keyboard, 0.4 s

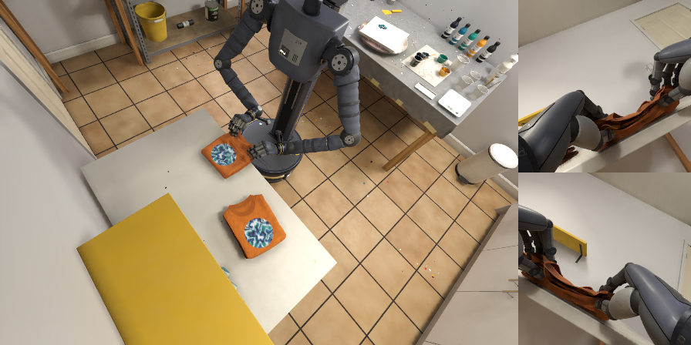R 9 1001 720, -52 37 -77, -24 -93 -29, 1, tips 17 37 125, 22 53 127, 8 53 127, -13 47 122, -28 49 109. L 89 1003 623, -90 35 -27, 31 93 18, 3, tips 14 -32 125, 21 -51 126, 2 -49 127, -13 -47 122, -28 -49 109. Base. Camera 1040, 12 89 45, 99 -13 0

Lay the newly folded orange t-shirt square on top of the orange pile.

R> a13 r35 s12 i7 l6 x1 L> a13 r33 s12 i7 l7 x3
